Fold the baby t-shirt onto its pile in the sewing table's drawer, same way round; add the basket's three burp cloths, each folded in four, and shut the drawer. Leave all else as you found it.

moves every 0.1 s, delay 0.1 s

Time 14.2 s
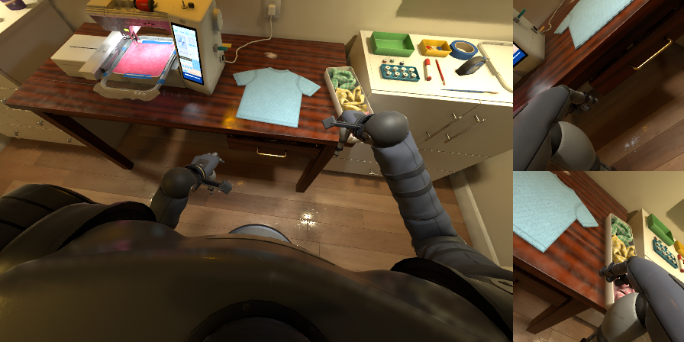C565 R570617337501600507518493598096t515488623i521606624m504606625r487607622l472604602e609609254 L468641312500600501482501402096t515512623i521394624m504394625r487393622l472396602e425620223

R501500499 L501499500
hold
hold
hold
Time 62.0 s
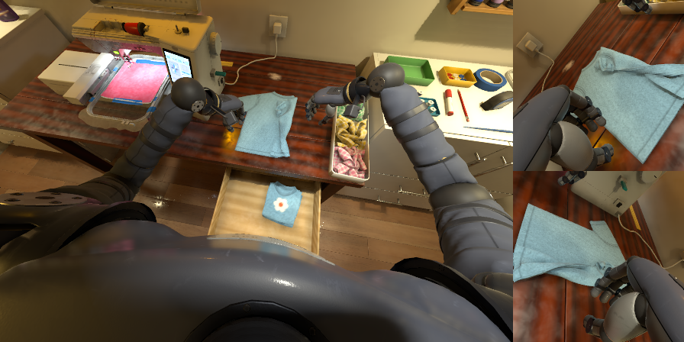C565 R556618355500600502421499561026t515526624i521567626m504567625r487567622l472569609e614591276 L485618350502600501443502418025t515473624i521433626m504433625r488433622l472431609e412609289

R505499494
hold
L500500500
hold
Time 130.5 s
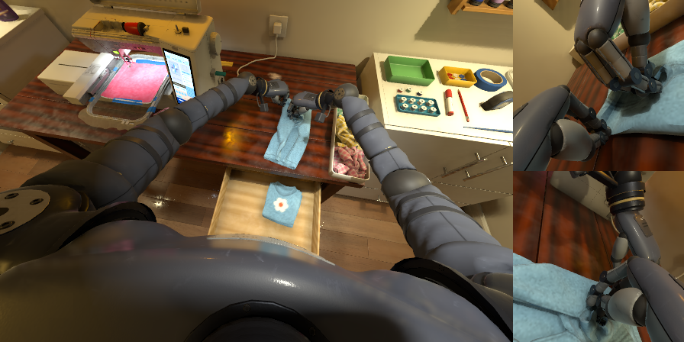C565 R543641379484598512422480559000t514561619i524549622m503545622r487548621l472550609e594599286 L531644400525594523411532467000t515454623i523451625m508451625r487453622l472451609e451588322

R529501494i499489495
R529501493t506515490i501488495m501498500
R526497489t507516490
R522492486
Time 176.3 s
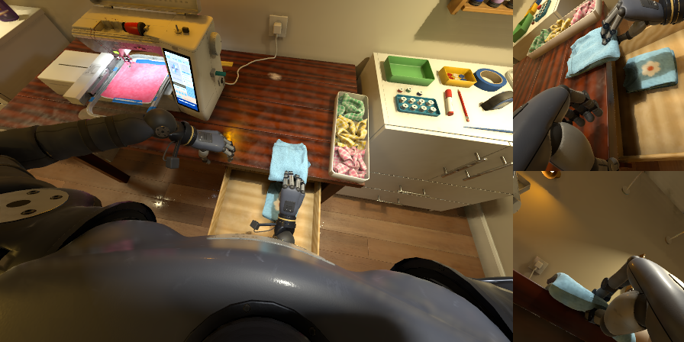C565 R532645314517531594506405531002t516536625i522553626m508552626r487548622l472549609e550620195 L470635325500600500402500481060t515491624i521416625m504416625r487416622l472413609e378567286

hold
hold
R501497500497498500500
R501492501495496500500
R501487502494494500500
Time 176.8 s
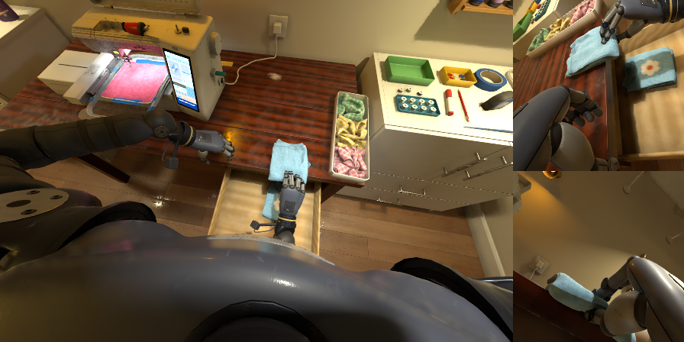C565 R532644314516533593505406532002t516536625i522553626m508552626r487548622l472549609e550619194 L470635324500600500402500481060t515491624i521416625m504416625r487416622l472413609e378567286

R502483503492492500500
R503481503491491500500
R502480504491491501500
R502480505491491501500
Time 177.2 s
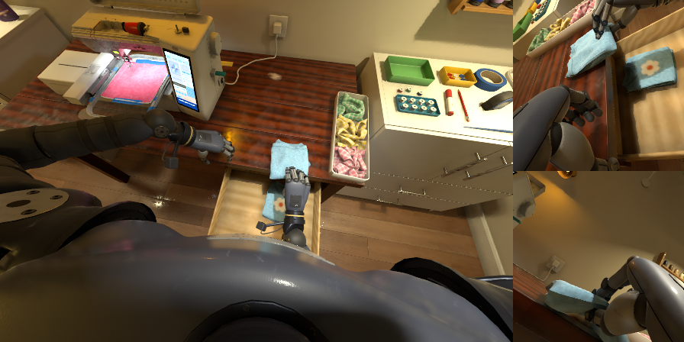C565 R533638315505544590501410544001t516536625i522552626m508552627r487547622l472549609e554617189 L470635325500600500402500481060t515491624i521416625m504416625r487416622l472413609e378567286

R502480505492491500500
R502481505492491500500
R502481506491492500500
R502479508490492499500
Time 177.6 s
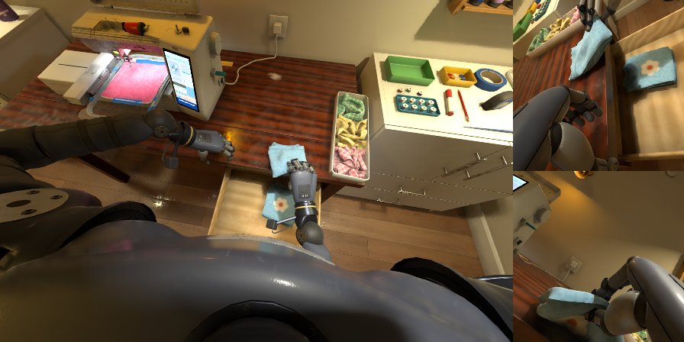C565 R533630317493555583495417555001t516536625i522552626m508552626r487547622l472549609e555616187 L470635325500600500402500481060t515491624i521416625m504416625r487416622l472413609e378567286

R502478509490493498500
R502478510489494498500e482507519
R502478510489494498500e490511526
R503479511489494497500e500515533
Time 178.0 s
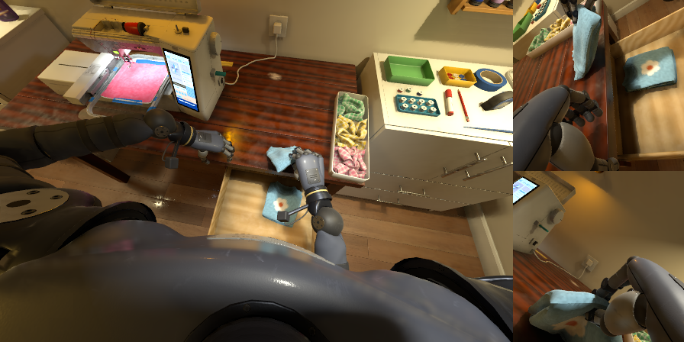C565 R534621321486568572486427567001t516536625i522552626m508552626r487547622l472549609e548618192 L470635325500600500402500481060t515491624i521416625m504416625r487416622l472413609e378567286

R503480512489494497500e508518540
R502481512489494498500e515517546
R502483511489494498500e521515550
R502485511488496497500e520512552
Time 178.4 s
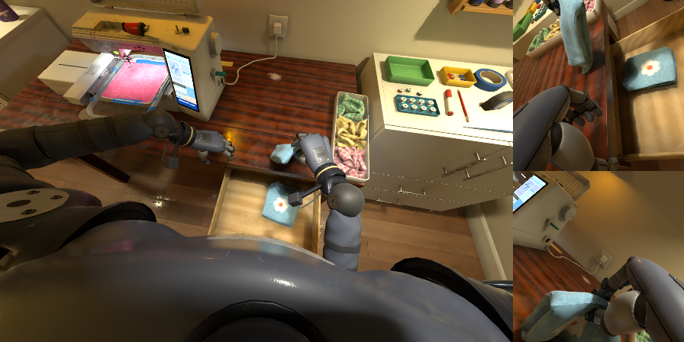C565 R534612326483579558477439576001t516536625i522552626m508552626r487547622l472549609e550625210 L470635325500600500402500481060t515491624i521416625m504416625r487416622l472413609e378567286

R502486512488499496500e517507555
R501486512488500496500e517503556
R501487512488500496500e518498557
R502489512487500496500e519493556
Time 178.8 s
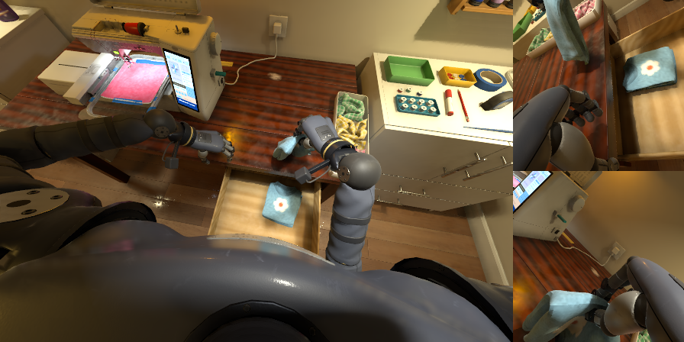C565 R535606330486589543472455585001t516536625i522552626m508552626r487547622l472549609e558629233 L470635324500600500402500481060t515491624i521416625m504416625r487416622l472413609e378567286

R502490512488500496500e519489552
R501492510490500497500e515489541
R501494507493500498500e510491528
R500497503e505495514
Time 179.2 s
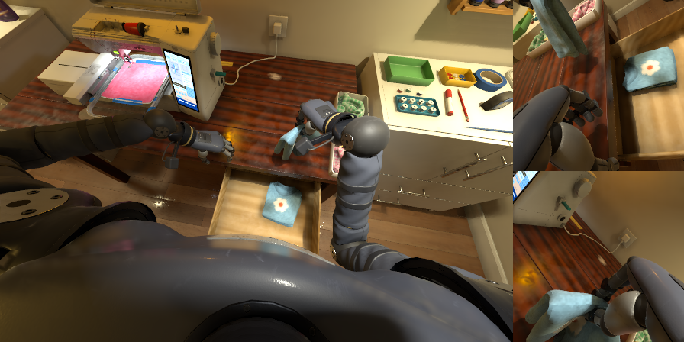C565 R536602335491596526470472591001t516535625i522552626m508552626r487547622l472549609e566625255 L470635324500600500402500481060t515491624i521416625m504416625r487416622l472413609e378567286

R500499501 L500500499
hold
hold
hold
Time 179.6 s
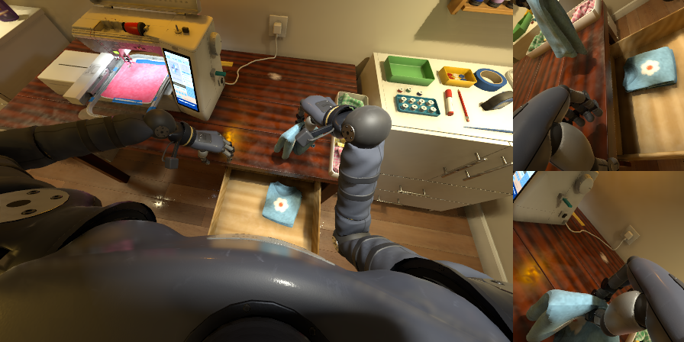C565 R536601336492597524470475592001t516535625i522552626m508552626r487547622l472549609e567624259 L470635324500600500402500481060t515491624i521416625m504416625r487416622l472413609e378567286

hold
hold
hold
hold
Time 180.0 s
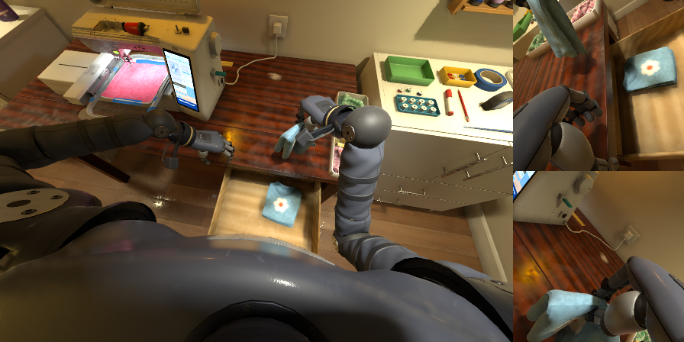C565 R536601336492597524470475592001t516535625i522552626m508552626r487547622l472549609e567624259 L470635324500600500402500481060t515491624i521416625m504416625r487416622l472413609e378567286

hold
hold
hold
hold
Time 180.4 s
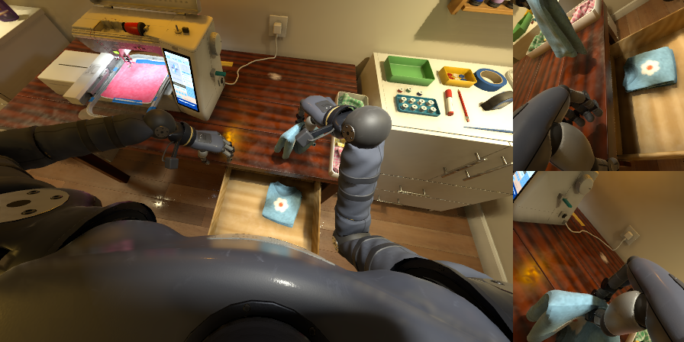C565 R536601336492597524470475592001t516535625i522552626m508552626r487547622l472549609e567624259 L470635324500600500402500481060t515491624i521416625m504416625r487416622l472413609e378567286

hold
hold
hold
R500500499499497499500e507499502
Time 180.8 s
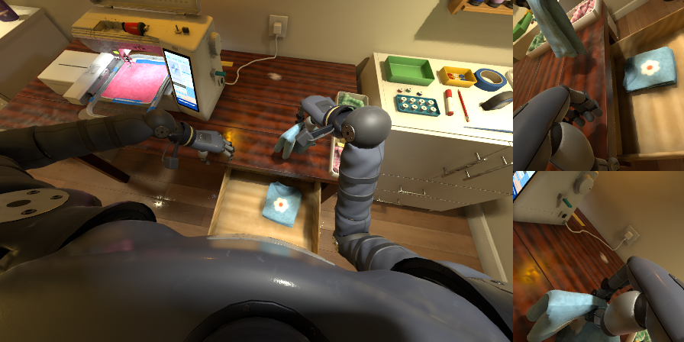C565 R536601336492597524470475592001t516535625i522552626m508552626r487547622l472549609e567624259 L470635324500600500402500481060t515491624i521416625m504416625r487416622l472413609e378567286

R500500498500495498500e515497502
R500501497501493498500e522496501
R499501496501491498500e528495502
R499501494501489497500e530492502
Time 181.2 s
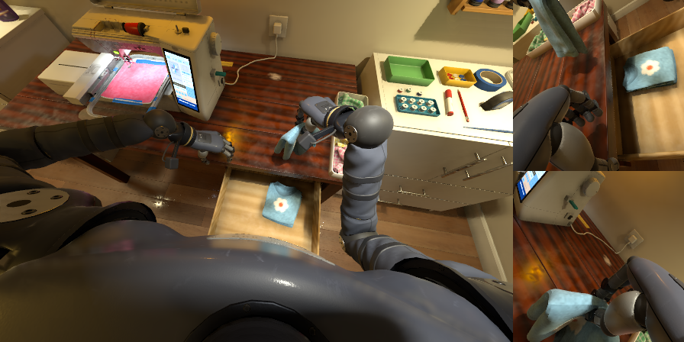C565 R536602335493597524463475589001t516535625i522552626m508552626r487547622l472549609e573623259 L470635324500600500402500481060t515491624i521416625m504416625r487416622l472413609e378567286

R499501494501487496500e524493501
R499501494501486496500
R499502493500485496500
R499502493501485496500
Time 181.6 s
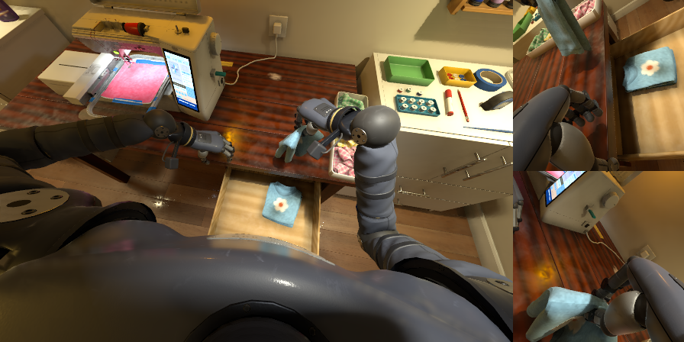C565 R535602332494597524445476580001t516536625i522552626m508552626r487547622l472549609e584620260 L470635324500600500402500481060t515491624i521416625m504416625r487416622l472413609e378567286

R499501494501486496500
R499501494501486496500
R499502494500486496500
R499502494500486496500
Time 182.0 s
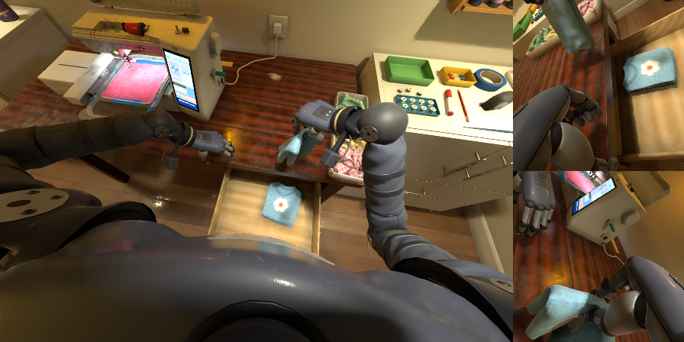C565 R535603329495597525427480566001t517536625i522552626m508552626r487547622l472549609e589618260 L470635324500600500402500481060t515491624i521416625m504416625r487416622l472413609e378567286

R499501493501485496500
R499501493501485496500
R498502494500486496500
R499502494500486496500
